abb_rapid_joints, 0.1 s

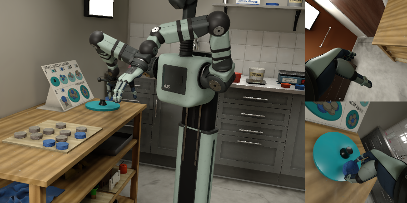R joints 125 41 -88 125 -27 17 50, -3 -611 85, 0 1 -100, -58 -82 -1, 31, tips 13 9 105, 13 67 106, 5 37 53, -9 36 47. L joints 146 17 54 107 56 -9 -4, 515 84 278, 0 0 -100, -100 0 0, 81, tips 13 10 103, 18 -89 104, 3 -89 105, -11 -90 102. Torso joints 723. Base. Camera 1334 951 549, -73 -65 -23, -68 73 6
T_ROB_R: MoveAbsJ [125.2,40.9,-88.2,125.0,-26.8,17.1,49.7], vmax, fine, tool0;
T_ROB_R: g_MoveTo 30.7;
T_ROB_R: Set_thumb [12.7,9.0,104.6];
T_ROB_R: Set_index [12.7,67.2,105.7];
T_ROB_R: Set_middle [5.4,37.4,53.0];
T_ROB_R: Set_ring [-8.5,36.0,47.1];
T_ROB_L: MoveAbsJ [145.6,17.4,54.0,106.9,56.3,-8.7,-3.7], vmax, fine, tool0;
T_ROB_L: g_MoveTo 80.6;
T_ROB_L: Set_thumb [12.6,10.3,103.3];
T_ROB_L: Set_index [17.8,-89.0,104.3];
T_ROB_L: Set_middle [3.4,-89.5,105.3];
T_ROB_L: Set_ring [-10.6,-90.1,102.1];
Set_torso [723.0];
Set_base [0.0,0.0,0.0];

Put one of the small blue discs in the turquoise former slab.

T_ROB_R: MoveAbsJ [125.8,44.9,-91.2,122.8,-27.1,15.4,51.5], vmax, fine, tool0;
T_ROB_R: g_MoveTo 15.5;
T_ROB_R: Set_thumb [13.8,26.7,102.0];
T_ROB_R: Set_index [14.8,49.9,102.6];
T_ROB_R: Set_middle [5.4,37.4,52.9];
T_ROB_R: Set_ring [-8.5,36.0,47.0];
T_ROB_L: MoveAbsJ [145.6,17.5,53.9,106.8,56.3,-8.7,-3.8], vmax, fine, tool0;
